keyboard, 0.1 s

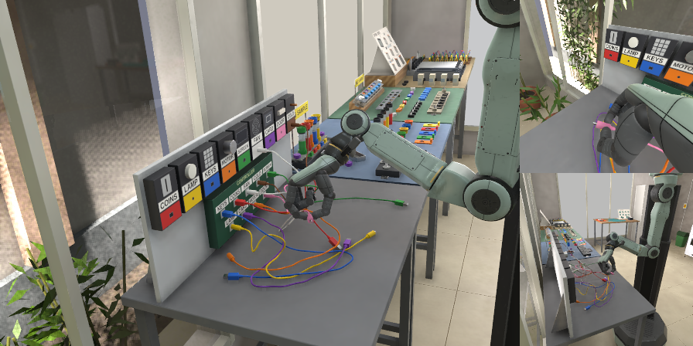R 75 545 1053, -5 89 -46, -99 0 11, 0, tips 22 41 129, 25 67 131, 8 55 75, -14 52 67. Base. Camera 1550, -3 36 93, 100 8 0

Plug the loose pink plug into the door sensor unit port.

> d3 r6 w12 e2
